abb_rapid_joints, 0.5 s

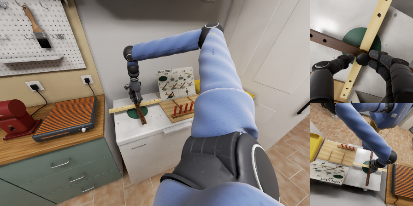R joints -45 121 42 109 -75 17 142, 686 -496 118, 2 1 -100, 99 -15 2, 40, tips 0 -32 176, 15 30 178, -15 31 178. Torso joints 606. Base. Head -49 35. Camera 113 -74 589, 54 -61 -58, -75 -66 0
MoveAbsJ [-44.6,120.7,41.9,109.3,-74.7,17.0,142.1], vmax, fine, tool0;
g_MoveTo 39.6;
Set_thumb [0.0,-31.7,176.2];
Set_index [15.2,30.3,178.0];
Set_middle [-15.2,30.6,177.6];
Set_torso [606.5];
Set_base [0.0,0.0,0.0];
Set_head [-48.6,35.1];

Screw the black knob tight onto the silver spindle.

MoveAbsJ [-42.9,123.2,38.3,108.4,-73.3,18.9,117.5], vmax, fine, tool0;
g_MoveTo 33.0;
Set_thumb [0.0,-28.9,175.7];
Set_index [15.2,27.6,177.5];
Set_middle [-15.2,28.6,177.6];
